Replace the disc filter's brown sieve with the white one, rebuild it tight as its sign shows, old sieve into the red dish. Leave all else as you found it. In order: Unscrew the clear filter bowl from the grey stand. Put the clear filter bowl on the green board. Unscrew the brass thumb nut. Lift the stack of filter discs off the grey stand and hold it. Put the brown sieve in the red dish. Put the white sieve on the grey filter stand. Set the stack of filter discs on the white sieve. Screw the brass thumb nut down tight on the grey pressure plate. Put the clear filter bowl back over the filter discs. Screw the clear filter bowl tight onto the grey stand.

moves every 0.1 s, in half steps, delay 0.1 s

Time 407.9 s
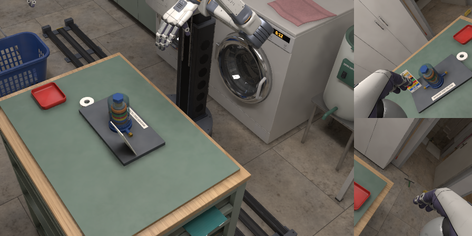C545 R381704608500600500419500441096t515488623i521606624m504606625r487607622l472604602e389687699 L498701543500600500582500558096t515512623i521394624m504394625r487393622l472396602e573712571

hold
B500503500
B500512500
B500524500
B499536500
B499546500
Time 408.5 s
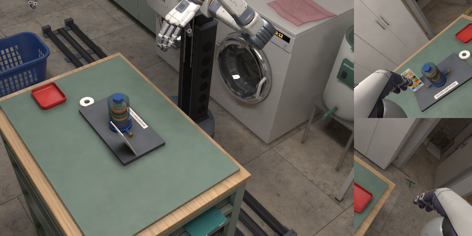C545 R385704601500600500419500442096t515488623i521606624m504606625r487607622l472604602e394687692 L503701536500600500581500558096t515512623i521394624m504394625r487393622l472396602e578712565

B500555500
B500561500
B499566500
B499569499
B499567499
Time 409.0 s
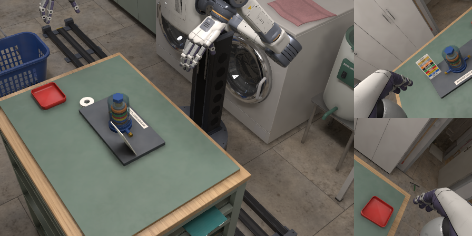C545 R405704575500600500419500442096t515488623i521606624m504606625r487607622l472604602e413687666 L522701510500600500582500558096t515512623i521394624m504394625r487393622l472396602e597712538

B499565500
B499560500
B499554500
B500546500
B500536500
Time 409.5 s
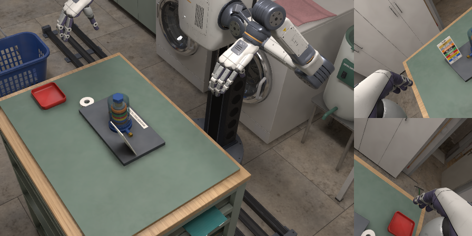C545 R423704550500600500419500442096t515488623i521606624m504606625r487607622l472604602e431687641 L541701484500600500582500558096t515512623i521394624m504394625r487393622l472396602e615712513

B499524500
B500512500
hold
hold
hold
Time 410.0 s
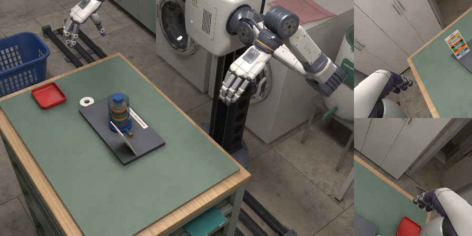C545 R426704545500600500419500442096t515488623i521606624m504606625r487607622l472604602e435687636 L544701480500600500582500558096t515512623i521394624m504394625r487393622l472396602e619712508

hold
hold
hold
hold
hold
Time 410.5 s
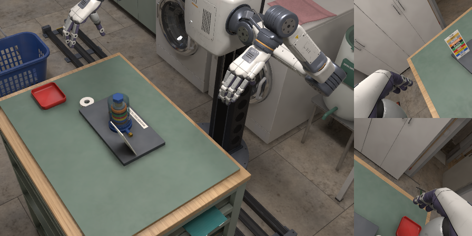C545 R427704544500600500419500442096t515488623i521606624m504606625r487607622l472604602e435687636 L544701479500600500582500558096t515512623i521394624m504394625r487393622l472396602e619712508

hold
hold
R501512514500496500500t500506501i500494501m500493500r500493500l500495503
R498524532500492500500t500512501i500488501m500488500r500488500l500491505
R494540554500486500500t500512501i500486501m500488500r500488500l500491504
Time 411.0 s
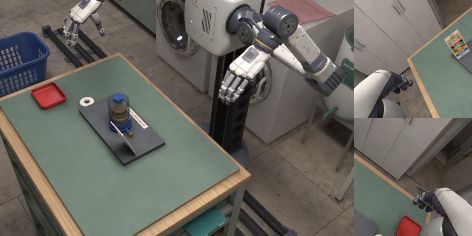C545 R427707547500600500420500439090t515494624i521599626m504600625r488600622l472600605e432689639 L545701479500600500582500558096t515512623i521394624m504394625r487393622l472396602e619712508

R495548568500482500500t500511500i500489500m500488500r500489500l501491504
R497554574500480498500t500513501m500497500r500494500l501495502
R497554574500480498500t500504500m500496500
R497554572500480500500t500515500i500493500m500496500r500498500l500498501
R497556574500480500500t501527496i500485499m500491499r500499500
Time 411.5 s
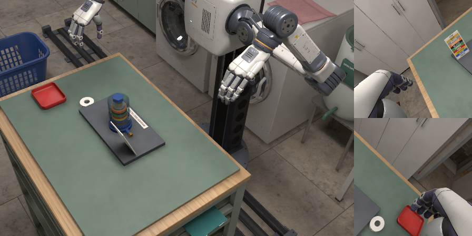C545 R426720566499600500432499427064t515509625i521587626m504589625r488590622l473591609e424700661 L544701479500600500582500558096t515512623i521394624m504394625r487393622l472396602e619712508

R497556574500480498500t500496500i500502500m500499500
R495552570500482498500t500487500i500507500
R496540554502486500500
R498524534502492500500
R501512514
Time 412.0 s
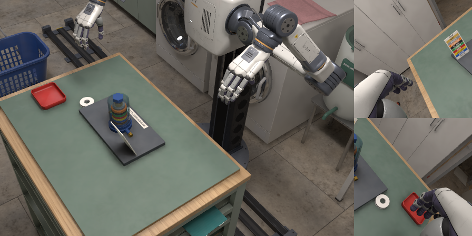C545 R425732581499600500443500418067t515506625i521588625m504588625r488589622l472591609e422708679 L544701480500600500582500558096t515512623i521394624m504394625r487393622l472396602e619712508

hold
hold
hold
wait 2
L500502500502502500500
L498506500502506502500
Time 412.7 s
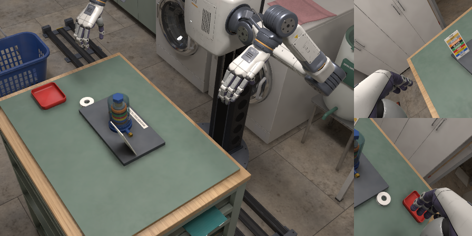C545 R425732582500600500443500418067t515506624i521588625m504588625r488589622l472591609e422709680 L544701480500600500582500558096t515512623i521394624m504394625r487393622l472396602e619712508

L496510500504510504500
L496512502506514504500
L492514501508516507500
L488516503507520509500e492524495
L486518505507524511500e486528493
